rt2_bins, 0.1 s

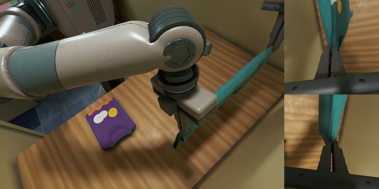R 774 -70 1155, 28 -1 -96, 96 -3 28, 4. L 786 364 1155, 28 -1 -96, -96 3 -28, 5. Base. Camera 804 -192 1540, -43 23 -87, 64 76 -11

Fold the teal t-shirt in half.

0 131 128 134 128 127 128 249 130 128 134 128 126 128 250 128 128 128
